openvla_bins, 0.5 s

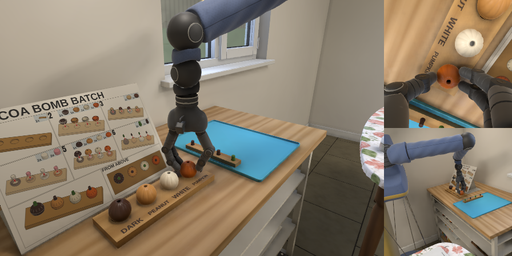R -10 104 706, 2 93 37, -96 -9 27, 41, tips 0 -33 177, 15 31 178, -15 32 178. Base. Camera 415, -1 -93 -37

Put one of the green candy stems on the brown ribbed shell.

128 123 125 128 128 128 81 128 127 128 128 129 128 128 129 128 128 128 128
